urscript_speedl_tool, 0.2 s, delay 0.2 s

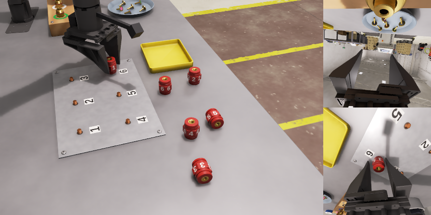R -127 408 675, 0 100 2, -45 2 -89, 43. L -162 328 1043, 89 46 4, -2 -7 100, 75. Camera 435, -1 63 78, 100 2 0

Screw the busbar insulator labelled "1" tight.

speedl(in_tool([-0.004, 0.016, 0.001, -0.07, -0.01, 0.01]), a=5) # right
rq_move(174) # right
speedl(in_tool([0.000, 0.000, 0.000, 0.00, 0.00, 0.00]), a=5) # left
rq_move(0) # left
